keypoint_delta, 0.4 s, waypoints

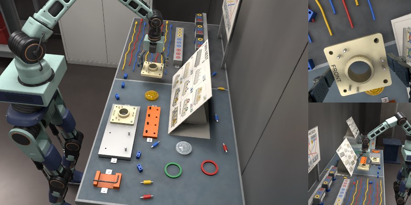R 34 902 1177, 0 100 -1, 99 0 -16, 109. Base. Camera 1001, 3 70 71, 100 -4 0

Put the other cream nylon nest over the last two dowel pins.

R452488358513500496482502504 B500500500
